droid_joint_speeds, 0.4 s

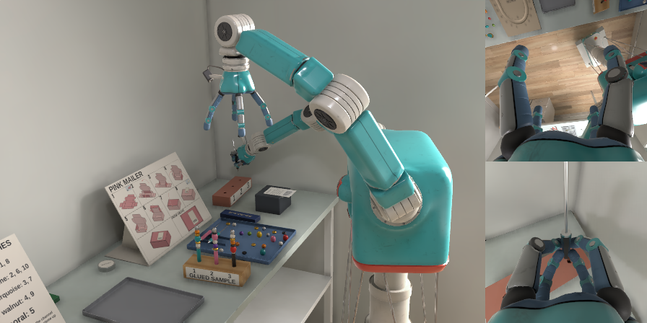R joints 79 74 -122 52 -115 19 35, 584 -764 958, 58 -56 -59, -79 -23 -57, 13, tips 0 -13 122, 14 0 122, 0 13 123, -13 0 122. L joints 150 61 -116 65 -41 115 -45, 401 289 1399, 1 0 -100, 25 -97 1, 126, tips 0 73 123, 73 0 123, 0 -73 123, -73 0 123. Torso joints 463. Base. Camera 203 1512 1713, 15 -94 -31, -99 -14 -4

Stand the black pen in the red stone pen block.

[-0.13, -0.07, 0.03, -0.12, -0.01, -0.07, 0.05, 1.00, 0.000, -0.001, 0.003, 0.000, 0.000, 0.000, 0.000, 0.000, 0.000, 0.000, 0.000, 0.000, 0.00, 0.00, 0.00, 0.00, 0.00, 0.00, 0.00, 0.00, 0.000, 0.000, 0.000, 0.000, 0.000, 0.000, 0.000, 0.000, 0.000, 0.000, 0.000, 0.000, 0.000, 0.000, 0.000, 0.000]
